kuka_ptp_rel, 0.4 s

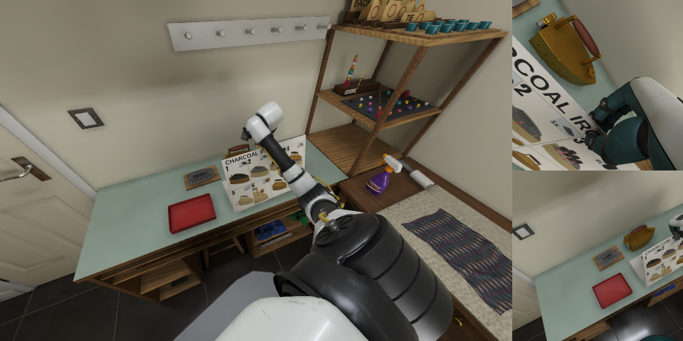R joints 25 38 100 18 -99 4, 472 -489 282, -21 -26 -94, 96 -22 -16, 0, tips 15 40 124, 24 52 125, 5 53 124, -10 42 56, -22 42 51. Torso joints 458. Base. Camera 52 -59 761, 53 -46 -72, -66 -75 0

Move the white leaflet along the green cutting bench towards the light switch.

PTP_REL {A1 -0.89, A2 4.74, A3 7.12, A4 4.77, A5 -5.48, A6 4.89}
SET_middle({middle_x 0.1, middle_y 0.8, middle_z 1.1})
SET_ring({ring_x 0.4, ring_y 1.7, ring_z -0.9})
